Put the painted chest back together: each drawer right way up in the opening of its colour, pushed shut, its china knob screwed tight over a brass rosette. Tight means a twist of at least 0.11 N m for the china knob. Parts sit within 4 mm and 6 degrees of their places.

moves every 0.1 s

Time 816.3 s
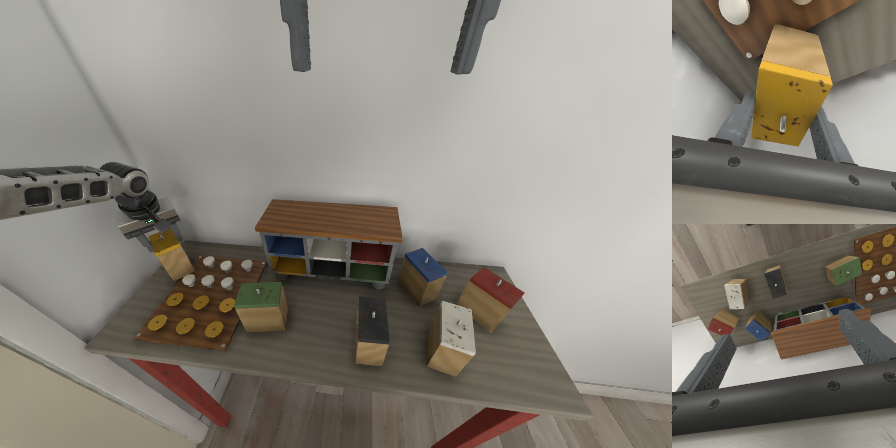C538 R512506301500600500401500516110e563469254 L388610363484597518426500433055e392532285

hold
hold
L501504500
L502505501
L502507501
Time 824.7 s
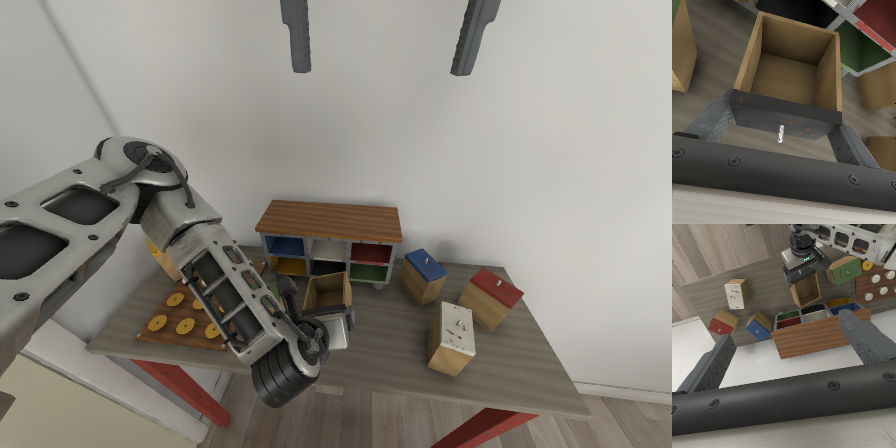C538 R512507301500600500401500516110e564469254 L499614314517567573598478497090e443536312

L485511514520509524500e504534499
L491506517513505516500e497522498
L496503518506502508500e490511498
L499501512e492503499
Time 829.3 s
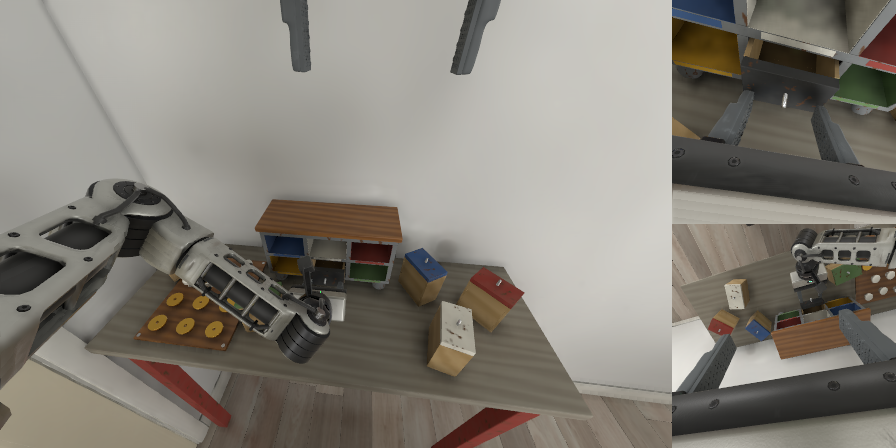C538 R512507301500600500401500516110e564469254 L497617335510556582599500488063e434548310

L501500513
L502500519
L503500521
L502500517
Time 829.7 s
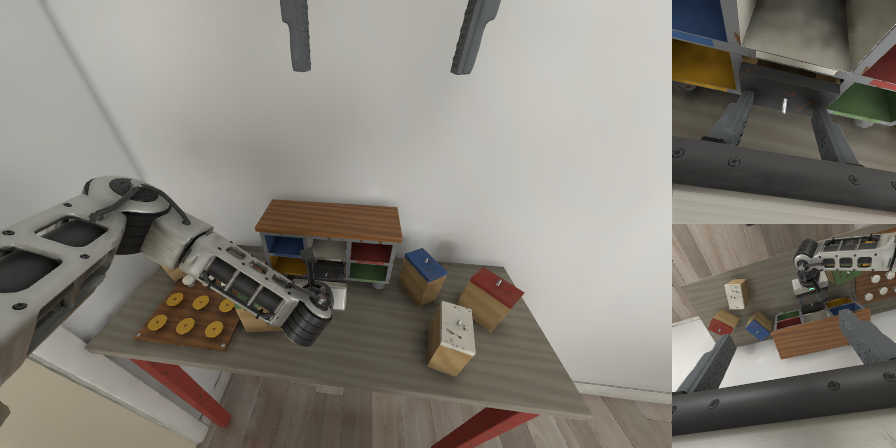C538 R512507301500600500401500516110e564469254 L498617341510556582599500488063e434547310

L502500510
L501500504
L500500501
hold
hold
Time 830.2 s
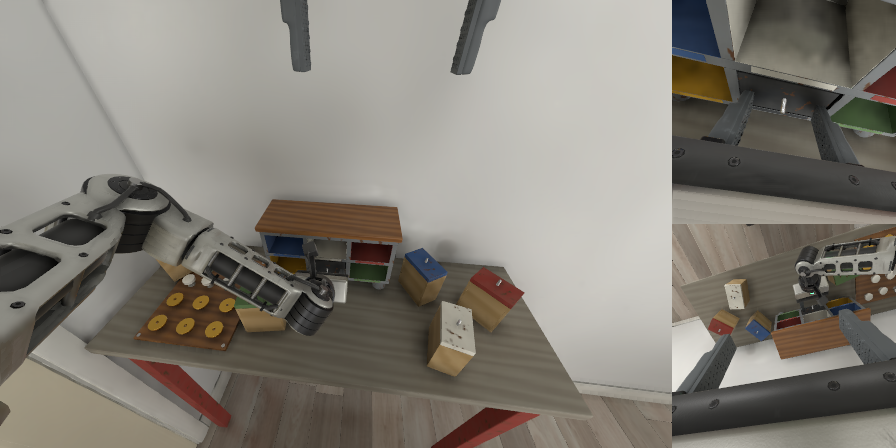C538 R512507301500600500401500516110e564469254 L498617344510556582599500488063e434546310

L500500500
L500500496
L499500488
L496492479495499501500e498491501
L493477474487498504500
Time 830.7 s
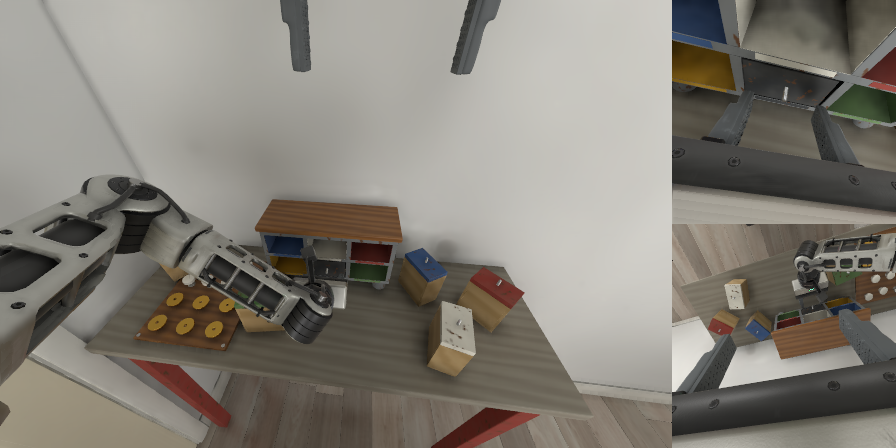C538 R512506301500600500401500516110e564469254 L498615340509558581599500489063e433545310

L483466477479498505500
L467464485471499505500
L454469487465497503540
L448477483463494500540
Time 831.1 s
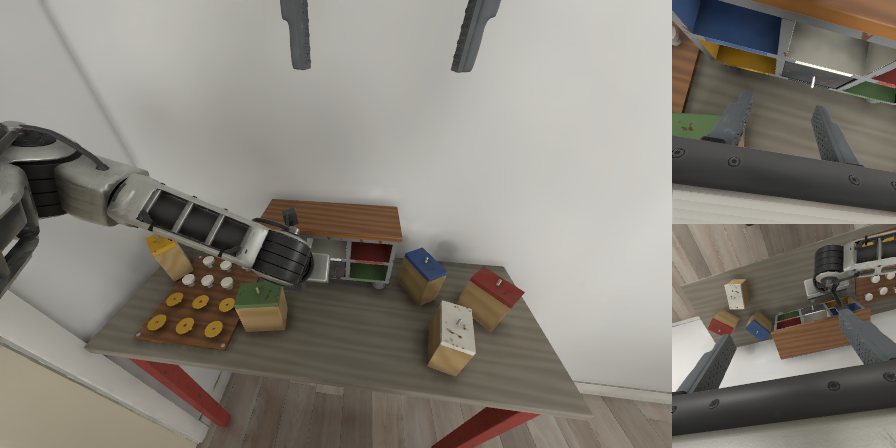C538 R512506301500600500401500516110e563469254 L487603333502581558600504491063e417528305

L448486479464492498537
L451493477465491498500
L462500480472492499500
L478509487483494499500
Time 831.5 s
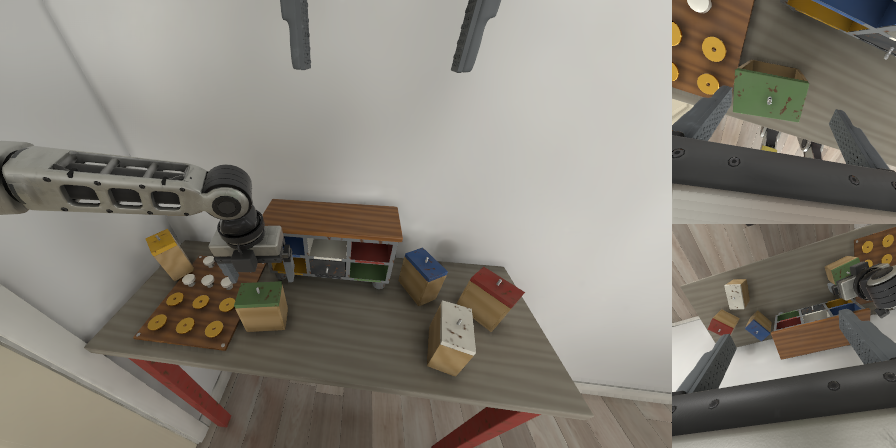C538 R512506301500600500401500516110e564469254 L466598324500599511600500502105e400525293

L490512494492497500500
hold
hold
hold
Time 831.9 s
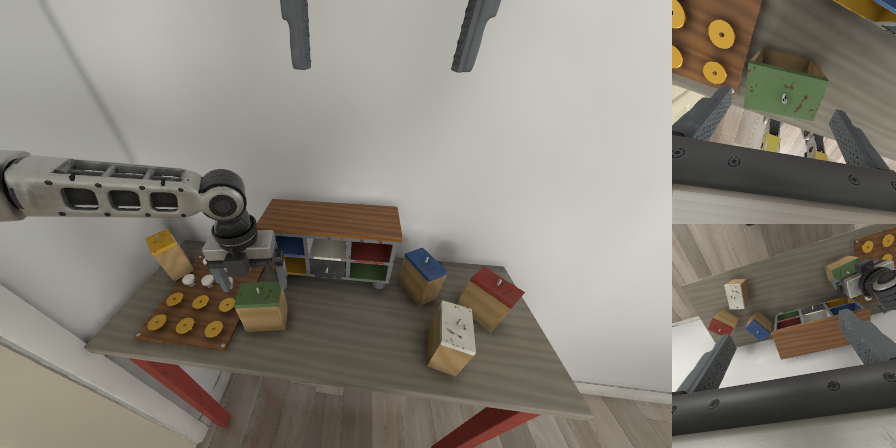C538 R512506301500600500401500516110e563469254 L462601321500600500600500506105e399527292

L500507501
L500516501
L500523500
L500525500e505506505
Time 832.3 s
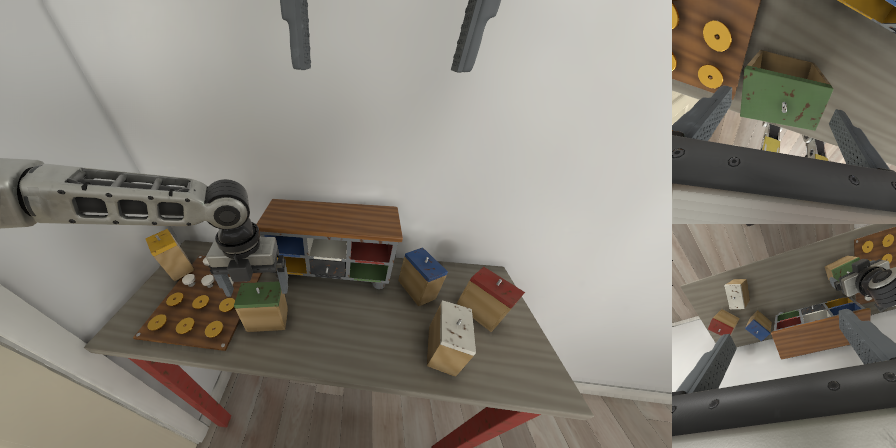C538 R512506301500600500401500516110e563469254 L462605322500600500600500506105e400529293

L500520500e504504504
L500512501
L500506500
hold
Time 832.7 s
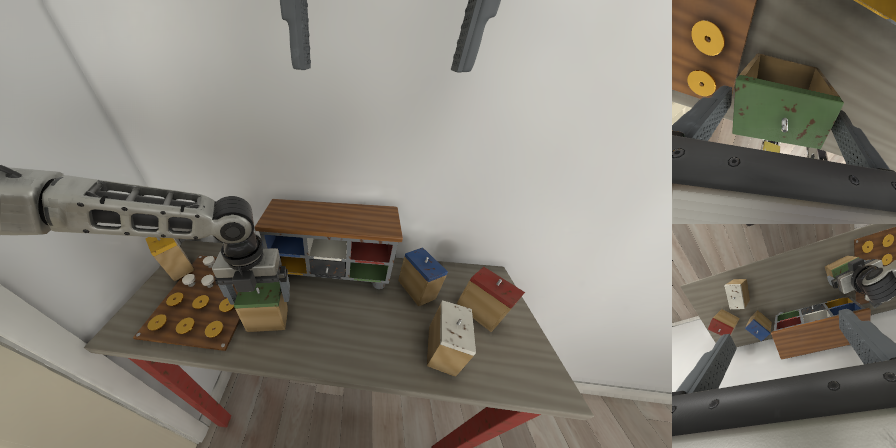C538 R512506301500600500401500516110e563469254 L462613322500600500600500506105e401531295

hold
L500500500500500500476
hold
hold
